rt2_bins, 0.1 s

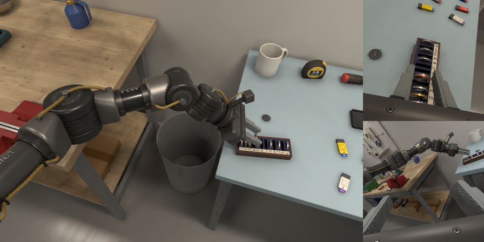R 440 -92 232, 14 99 -7, 93 -15 -34, 110. L 764 363 64, 64 -42 -64, -55 -84 0, 31. Camera 412 110 708, 24 51 -83, 89 -45 -2

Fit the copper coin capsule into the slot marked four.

0 128 128 128 128 128 128 0 128 128 128 128 128 128 192
